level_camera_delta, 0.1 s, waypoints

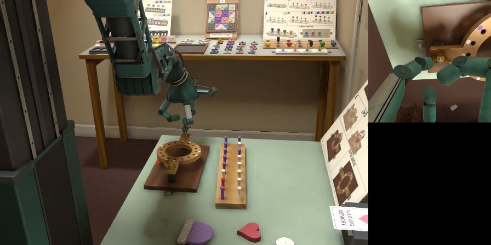R -24 521 1160, -1 100 1, -71 0 -71, 11, tips 0 -1 153, 17 10 113, -17 10 113. Base. Camera 595, -2 40 92, 100 5 0

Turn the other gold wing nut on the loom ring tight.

R514504491499533499499t500501500i500500500m500500500
